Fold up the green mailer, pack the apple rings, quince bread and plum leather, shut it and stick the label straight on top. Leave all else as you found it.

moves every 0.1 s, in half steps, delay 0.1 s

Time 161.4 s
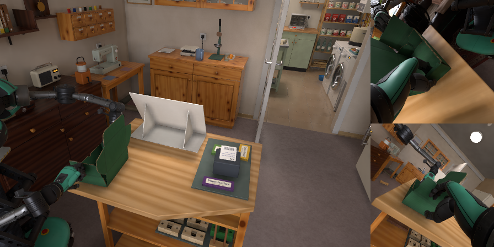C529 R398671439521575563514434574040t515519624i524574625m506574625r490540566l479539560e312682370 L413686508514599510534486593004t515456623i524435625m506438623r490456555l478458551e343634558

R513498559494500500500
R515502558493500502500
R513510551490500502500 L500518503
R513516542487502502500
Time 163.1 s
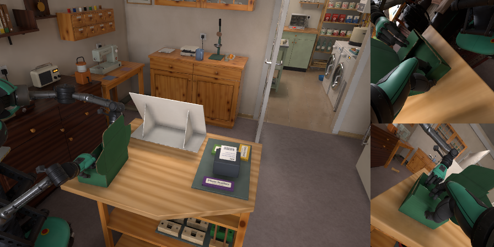C529 R403678458516590540517458589042t515518624i524576626m506575625r490540566l479539560e329677374 L413686508514599510534486593004t515456623i524435625m506438623r490456555l478458551e343634558

R503514500483500503500i500499500
R503508500490500502500
hold
R503506500i499499500
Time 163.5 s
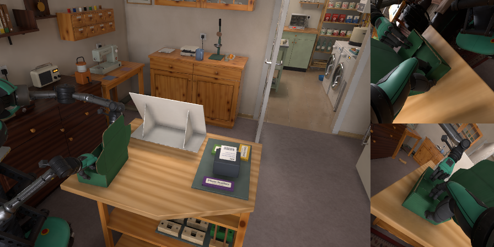C529 R403680457514595527518471594041t515519624i524575625m506574625r490540566l479539560e333674374 L413686508514599510534486593004t515456623i524435625m506438623r490456556l478458551e343634558

hold
Rt500503500m500500501
R504506498499500501500t500505500
R503506497493498502500
R501508493486498503500t500504500
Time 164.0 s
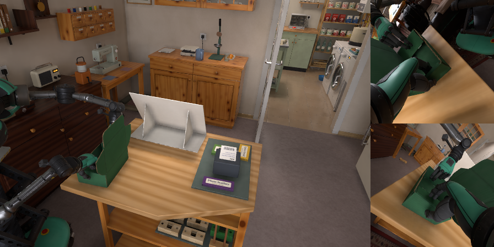C529 R403680457514596526518472594038t515522624i523575626m507575626r490540566l479539560e334674374 L413686508514599510534486593004t515456623i524435625m506438623r490456556l478458551e343634558

R501508490479496505500t500505499i500496500m500495499
R501510493470496505500t500506499i500495499m500494498r500500498l500500499
R501512496466496507500l500500498
R500516497463498507500t500502499r500500498
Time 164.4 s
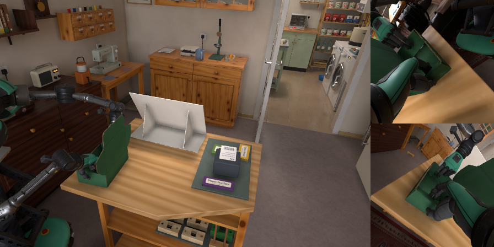C529 R402681455510599507516491598030t515529624i524574625m506574625r490540565l479539559e340669376 L413686508514599510534486593004t515456623i524435625m506438623r490456555l478458551e343634558

R500516497465498505500r500500498
R500516500472494504500l500501499
R500518500480492503500t500501500i500497500m500497500
R500516500489492500500m500498500
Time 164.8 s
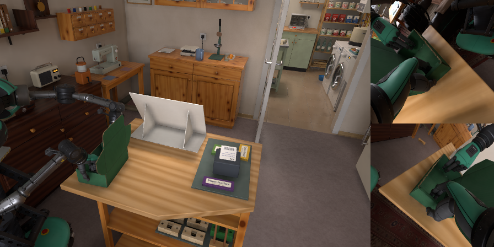C529 R402684454507599489513510599028t515529623i523573625m506571624r490540563l478540557e345666379 L413686508514599510534486593004t515456623i524435625m506438623r490456556l478458551e343634558

R501512499494494500500
hold
R501510496
hold
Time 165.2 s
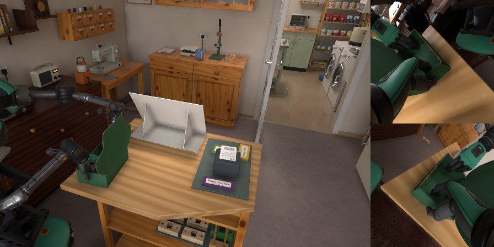C529 R402684454508599486510513599027t515530623i523573625m506571625r490540563l478540557e346665381 L413686508514599510534486593004t515456623i524435625m506438623r490456556l478458551e343634558

hold
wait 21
R508506497
R511504497
R511504497
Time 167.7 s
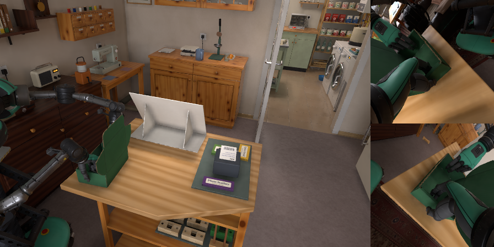C529 R402684454508599486510513599027t515530623i524573625m506571625r490540563l478540557e347665381 L413686508514599510534486593004t515456623i524435625m506438623r490456556l478458551e343634558

hold
hold
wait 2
R504506501
Rt500499501
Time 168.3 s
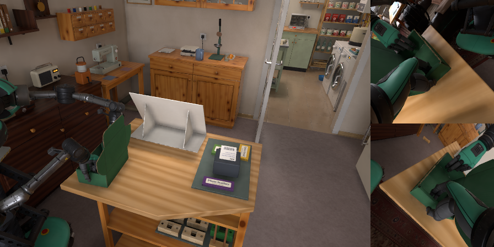C529 R403684454507599486510514599027t515530623i524573625m506571625r490540563l478540557e347665381 L413686508514599510534486593004t515456623i524435625m506438623r490456556l478458551e343634558

R506506505t500495501i500498500m500501500r500500502l500500501
R506508508t500492501i500500501m500502501l500499503
Rt500492501m500503501r500500502
R503506506r500500502
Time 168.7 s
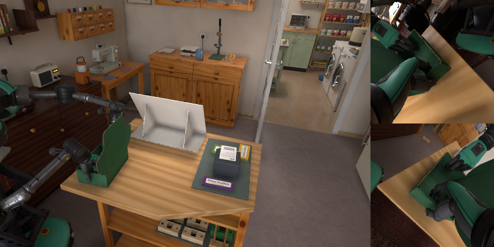C529 R404685455507599486510514599033t515524624i524573626m506572625r490540565l478539559e347665382 L413686508514599510534486593004t515456623i524435625m506438623r490456555l478458551e343634558

Ri500499499m500501500
hold
hold
hold
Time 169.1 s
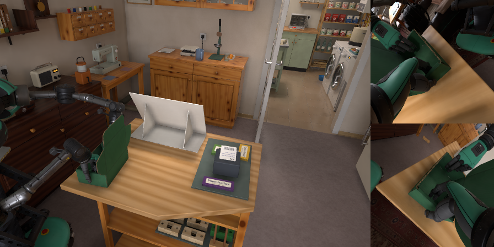C529 R404685456508599486510513599037t515521625i524573625m506573625r490540566l478539560e348665383 L413686508514599510534486593004t515456623i524435625m506438623r490456556l478458551e343634558

hold
hold
R501506501
Lt501479490i499510496m499508497
Ri499499500
R501506499
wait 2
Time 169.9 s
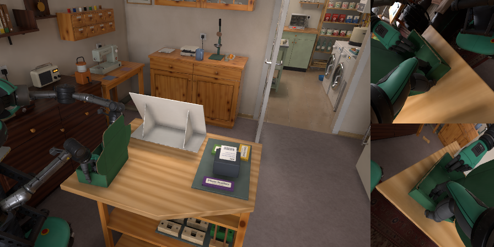C529 R404685456508599486510513599037t515521625i523573625m506573625r490540566l478539560e347665383 L413686508514599510534486593004t515456623i524435624m506438623r490456555l478458551e343634558

Rt500502500i500500501m500499500
Rt500506500i501501500m500495500
hold
Rt500506500m500498500
R501504499t500505500m500500499
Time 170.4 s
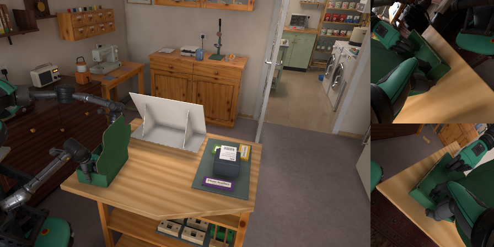C529 R404685456508599486510513599032t515525625i524574625m507571626r490540566l478539560e347665382 L413686508514599510534486593004t515456623i524435624m505438623r490456555l478458551e343634558

Rt500505499
Rt500505500
Rt500501499
Rt501513496i499493499m499492498r500500498l501500498
Rt502525490i498486497m499486495r500500497
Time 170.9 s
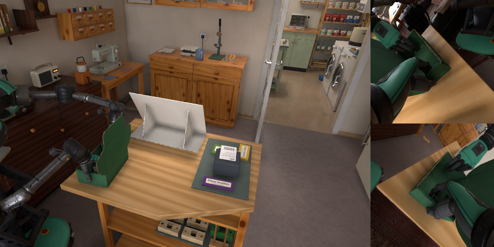C529 R404685455508599486510513599028t515530625i524575625m507572625r490540566l478539560e347665382 L413686508514599510534486593004t515456623i524435624m505438623r490456555l478458551e343634558

Rt503531486i498484496m499484494l501500497
R501502501i499489497r500500497
R501502499t503529487i499489497r500500497l501500497
R501504499
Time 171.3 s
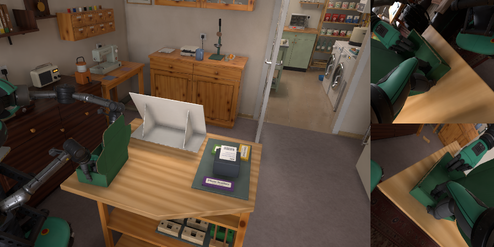C529 R404685455508599486510513599018t516534623i523569624m506567624r490540563l479539557e347665382 L413686508514599510534486593004t515456623i524435624m505438623r490456555l478458551e343634558

R501504496r500500497l500500498
Rt503526488i499488497m500487495l500500498
R501504499t503527488i499487497m500486495r499501497l500500498
R501504499
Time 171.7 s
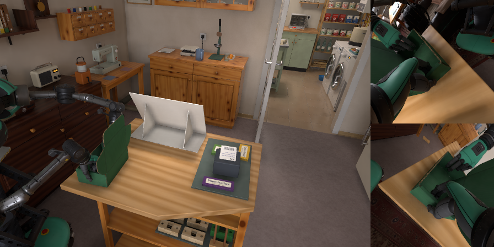C529 R404685454508599486510513599014t515537622i523568624m506566624r491541559l479539554e347665381 L413686508514599510534486593004t515456623i524435624m505438623r490456555l478458551e343634558

Ri499488497m500487495r500501498l500501499
Rt503526488i499488497m500488496r500501498l500501499
hold
Rt503527488i499489497m499489496r500501499l500501499
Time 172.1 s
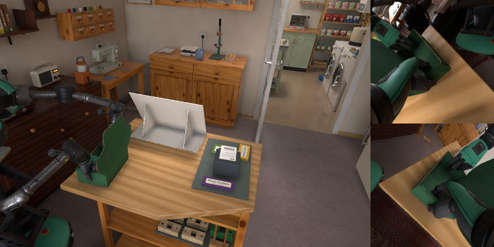C529 R403686454508599485510514599008t515540622i523563624m507561623r490542556l479540552e347665381 L413686508514599510534486593004t515456623i524435624m505438623r490456555l478458551e343634558

Rt503527487i499490497m499490496
Rl500501499
R503504503t502521491i499493498m499493498
R501508501t501515494i499496499m500496499l500501500
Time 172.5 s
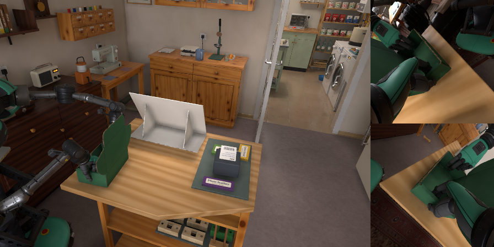C529 R403685454508599485510514599004t515541622i523561624m506559623r490543556l478541551e347665381 L413686508514599510534486593004t515456623i524435624m505438623r490456555l478458551e343634558

R501510501t500511496i499498499m500498499
R501512501t500509497i500499500m500499500
R500514500t500507498i500499500m500499500
R500514500499500501500t500506498i501500500m500500501
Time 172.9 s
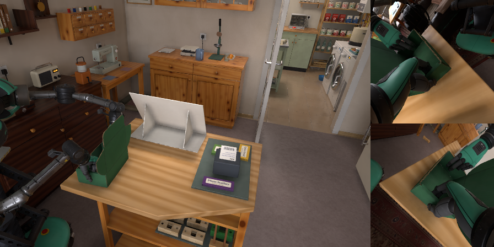C529 R403686453508599486510513599006t515540623i523562624m506560624r490543556l478542551e346665381 L413686508514598510534486593004t515456623i524435624m505438623r490456555l478458551e343634558

Rt500505499
R501512501t500504499i500501500
Rm500500499
Rt500511496i499497499m500497498r500499502l501499501 L500514503t500488495i499505499m500505498
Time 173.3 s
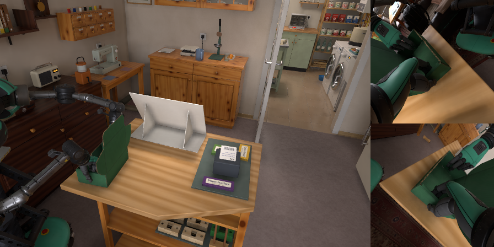C529 R403686454508599485510514599008t515540623i523564624m506561624r490543555l478542551e346665381 L413686508514598510534486593004t515456623i524435624m505438623r490456555l478458551e343634558

R501516501t502521491i499491498m499492496 L500506500500498503500t500499500i500501500m500501500
Rt503528486i498488496m499489495 L500500497t500501500i500499500m500499500
R501516499 Lt500501500i500499500m500498500
R501516499t503529486m500490496r500500501l500501500 Lt500501499i500498500m500498500r500500499
Ri499490497 Lt500501499i500497500m500497500
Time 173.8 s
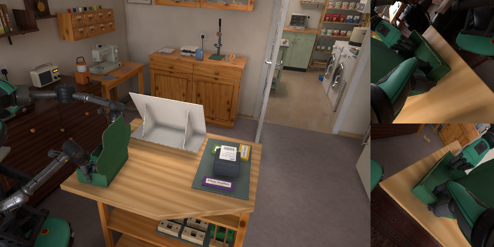C529 R403686454508599485510514599004t515541623i523561624m506559623r490543555l478541551e346665381 L413686508513599510533486593009t515459624i524434624m506436623r490457556l478458551e343634558

Lt500509500i500494501m500495501r500501502l500501502
Ri499489496 Lt500516500r500501504l501503503
Lt500513500r500503505l501502505
Lt500506501i500500501m501501501r500502506l500501503
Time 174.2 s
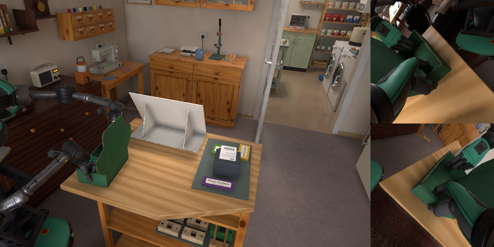C529 R403686454508599485510514599004t515541623i523561624m506559624r490543555l478542551e346665381 L413686508513599510533486593022t515468624i524429625m506432624r490458558l478460553e343634557

Li500502500r500500504l500500502
L501506501i500504500r500499504l500500502
L504508501i500504500r500500504
Lr500500504l501500502
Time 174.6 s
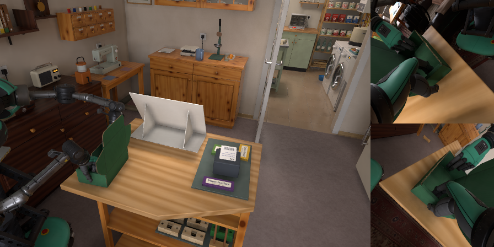C529 R403686454508599485510514599004t515541623i523561624m506559624r490543555l478542551e346665381 L413685508513599510533486593027t514474625i524431625m507432625r490459563l478461557e343634557

Lr500500505
L501510501l500500502
L501510501r499500505
L501500501l500500501
L501486501
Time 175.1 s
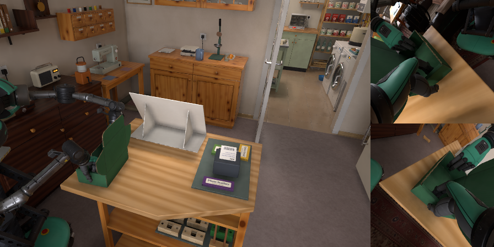C529 R403686454508599485510514599004t515541623i523561624m506559624r490543555l478542551e346665381 L413685508514599510533486593026t514474625i524433626m507433625r490460565l478461559e343634558

L501458499501498501500r500500503
L500430497500494500500r500500499e503462506
L494414495494480500500e491458522
L487410496489464503500r500500498e481462535
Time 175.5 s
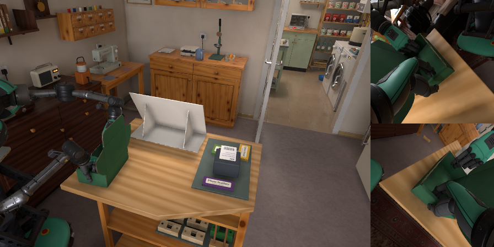C529 R403686454508599485510514599004t515541623i523561624m506559624r490544555l478542551e346665381 L413677507513599510532486594026t514474625i524433626m507433625r490460569l479461560e343630558

L480416495485450505500r500500498
L477424492482442505500
L474430490480438506500
L474430490480436506500
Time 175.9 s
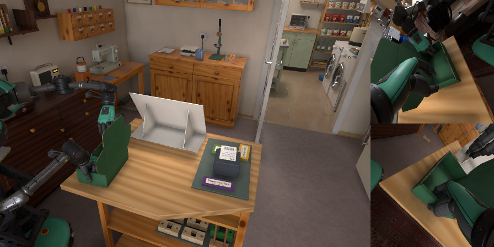C529 R403686454508599485510514599004t515541623i523561624m506559624r490544555l478542551e346665381 L409659506509600504500496600026t514474625i524433626m507433625r490460567l479461560e337624567

L480432489482434505500e453470544
L485432486480434503500e460466534
L496432477482436502500e474464519
L509430470483436501500e486460506
